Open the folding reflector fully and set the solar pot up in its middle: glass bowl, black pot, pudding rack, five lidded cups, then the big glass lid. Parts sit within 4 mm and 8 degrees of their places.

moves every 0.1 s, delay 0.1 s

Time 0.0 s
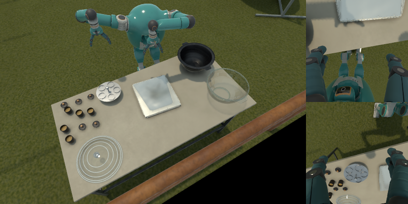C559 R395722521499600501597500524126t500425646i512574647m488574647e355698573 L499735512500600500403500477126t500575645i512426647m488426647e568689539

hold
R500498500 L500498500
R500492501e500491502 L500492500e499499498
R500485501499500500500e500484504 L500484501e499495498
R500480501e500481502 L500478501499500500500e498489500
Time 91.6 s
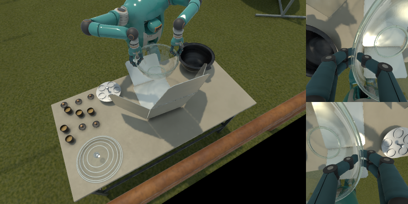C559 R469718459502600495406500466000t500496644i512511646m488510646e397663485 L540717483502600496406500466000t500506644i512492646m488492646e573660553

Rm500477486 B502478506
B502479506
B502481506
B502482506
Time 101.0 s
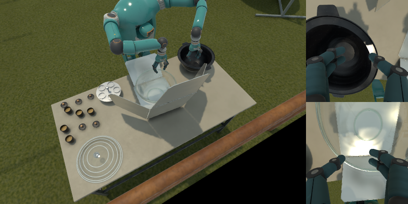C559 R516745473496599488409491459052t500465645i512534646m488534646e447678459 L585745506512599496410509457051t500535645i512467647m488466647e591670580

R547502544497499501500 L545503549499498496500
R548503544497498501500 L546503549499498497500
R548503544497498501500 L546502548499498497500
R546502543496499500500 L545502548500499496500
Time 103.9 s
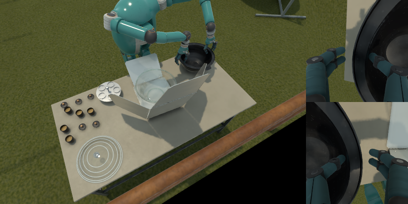C559 R559766510493597476412483456053t500464645i512534646m488534646e495692499 L631765549523597493415517451053t500537646i512467647m488466647e596676617

R488500494 L512499507
R490501494t500505500 L512500507t500495500
R492502494t500510499 L510501506t500490500
Rt500514499 Lt500485500
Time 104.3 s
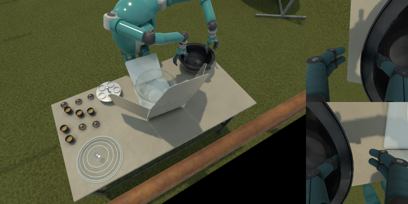C559 R556766509494597477412485456063t500454646i512534646m488534646e493691495 L634765550522597492414516451063t500547646i512467647m488466647e596676617

Rt500518499 Lt500482499
Rt500521499 Lt500479498
Rt500523498 Lt500477498
R495502496t500525498 Lt500476497
Rt500527497 Lt500474497
Rt500528496 Lt500473496
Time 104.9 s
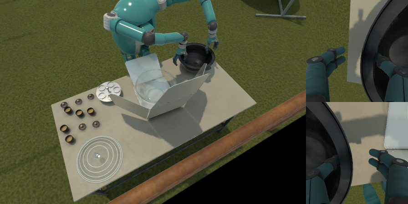C559 R556766509495597477412485456063t500454646i512534646m488534646e492691494 L634765549522597491414515452061t500545646i512467647m488466647e596676617

Rt500530496 Lt500472496
Rt500531495 Lt500470495
Rt500532494 Lt500469494
Rt500533493 Lt500468494
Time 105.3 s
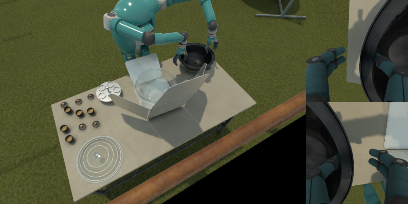C559 R557766510495597478412486456060t500456646i512534646m488534646e492691494 L633765549522597491414515452060t500543646i512467647m488466647e596676617

Rt500534492 Lt500467493
Rt500535492 Lt500466492
Rt500535491 Lt500466492
Rt500535491 Lt500465491
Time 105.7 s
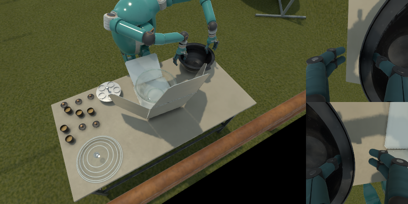C559 R557766510495597478412486455058t500459646i512534646m488534646e493691494 L633765548521597491413514452058t500542646i512467647m488466647e596676617

R493501493 L511499509t500464491
R493496493t500535490 L511494510t500463490
R492488493 L512487510
R491475493 L511473508
R489464492t500536489 L509462508
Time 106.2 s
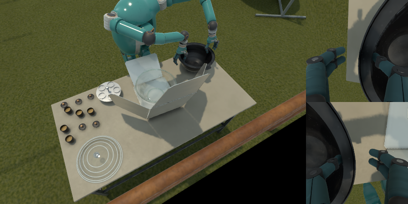C559 R557762510495597478412486455057t500460646i512534646m488534646e492688494 L633762548521597491413514452057t500541646i512467647m488466647e596674618

R483456489 L503453505e495481509
R476454487 L497451503e494480509
R468455484 L489453499t500464489
R461459482499502503500 L482458496
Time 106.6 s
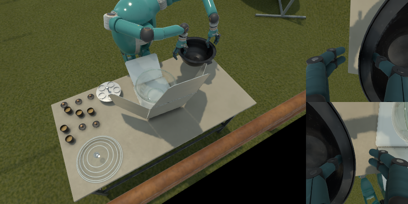C559 R553746509496597478412486455057t500460646i512534646m488534646e489679489 L629745547521597491413515453057t500541646i512467647m488466647e594668621

R453468479 L475466493502499498500
R449472477498502503500 L472470490
R446475477498503504500 L470474488502499498500
R445477477 L469475488
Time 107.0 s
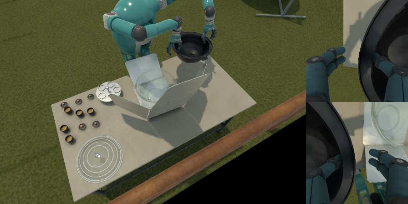C559 R538731503496597478411486456057t500460646i512534646m488534646e477669477 L614730541521597491413515454057t500541646i512467647m488466647e593663620

R445478476 L468476488501499497500e498488485
R445479476499502503500 L468477487t500463489e498488483
R445481474498503503500 L468479483501499498500e498489477
R446483471 L469482480e497489471
